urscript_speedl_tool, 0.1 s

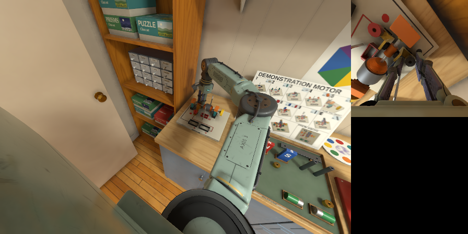R 179 500 624, 0 100 1, -22 -1 98, 31. Base. Camera 560, 0 72 69, 100 0 0

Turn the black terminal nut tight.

speedl(in_tool([0.007, 0.000, -0.001, 0.00, 0.02, -1.86]), a=5)
rq_move(173)
set_base([0.000, 0.000, 0.00])
